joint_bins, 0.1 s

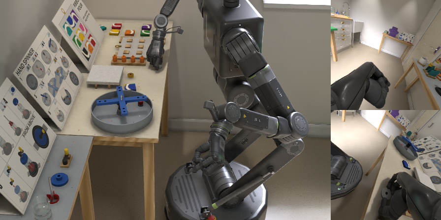R joints 7 101 -51 125 123 -20 -75, 239 -330 -5, 0 0 -100, 41 91 0, 15, tips 17 26 106, 17 68 107, 6 44 67, -10 40 60, -21 40 55. L joints -32 33 52 133 11 -72 111, 289 607 165, 80 19 -57, 23 -97 0, 0, tips 21 -44 81, 17 -48 124, 6 -44 74, -10 -41 66, -22 -39 60. Torso joints 280. Base. Camera 570 1677 1162, -15 -81 -57, -98 18 0

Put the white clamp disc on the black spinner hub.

129 130 128 129 129 128 128 1 128 128 128 128 128 128 128 128 127 128 128 128 128 129 127 128 128 128 128 128 128 128 0 128 128 128 128 128 128 128 128 128 128 128 128 128 128 128 128 128 128 128
